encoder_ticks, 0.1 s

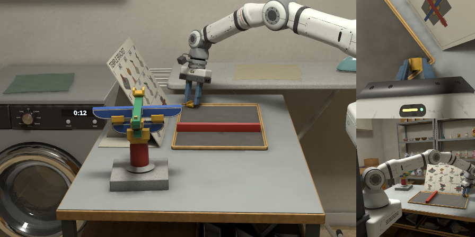R joints 41 72 43 16 67 76, 654 -436 31, 14 22 -97, 84 -55 0, 31. Torso joints 557. Base. Camera 534 1645 648, 8 -95 -31, -100 -8 -2
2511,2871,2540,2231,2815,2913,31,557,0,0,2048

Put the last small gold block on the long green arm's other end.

2509,2846,2561,2230,2818,2916,26,557,0,0,2048
